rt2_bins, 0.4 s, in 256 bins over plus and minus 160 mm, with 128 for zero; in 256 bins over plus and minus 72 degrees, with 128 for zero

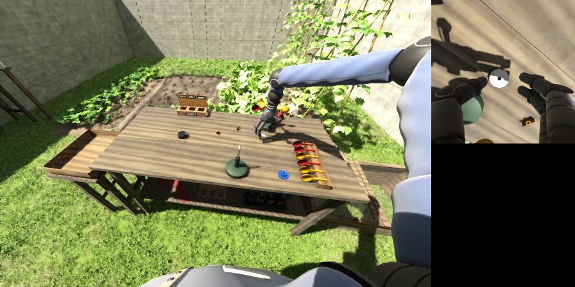R 873 -372 888, 0 0 -100, -38 93 0, 63, tips 0 -44 176, 15 42 178, -15 42 178. Base. Camera 140 -11 1509, 72 -3 -70, -5 -100 0

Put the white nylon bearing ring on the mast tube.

0 140 123 104 128 128 128 149 128 128 128 128 128 128 128 128 128 128 128 128
